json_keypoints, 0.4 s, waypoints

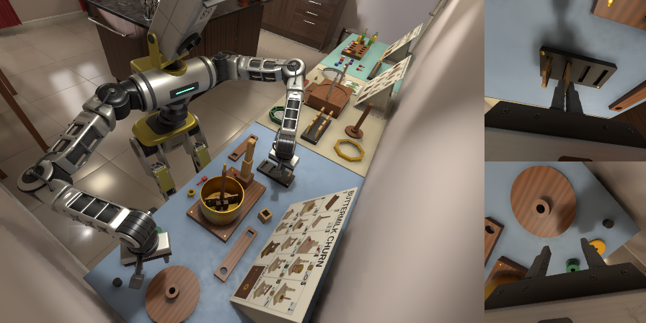R 473 -365 882, 0 0 -100, -43 -90 0, 58. L 462 229 851, -8 36 -93, -98 -22 0, 5. Base. Camera 749 -394 1581, -42 52 -74, 68 72 12
{"right": {"points": [472.9, -365.5, 1001.8, 489.6, -329.9, 881.9, 456.1, -400.7, 881.8]}, "left": {"points": [471.5, 185.3, 962.2, 449.5, 225.9, 850.8, 474.4, 231.5, 850.8]}, "base": [0.0, 0.0, 0.000]}

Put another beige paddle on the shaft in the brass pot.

{"right": {"points": [472.9, -365.8, 1002.1, 489.6, -330.1, 882.2, 456.1, -400.9, 882.0]}, "left": {"points": [405.9, 138.4, 1099.9, 386.9, 179.5, 988.3, 406.5, 183.7, 988.3]}, "base": [-0.1, 0.0, 0.000]}
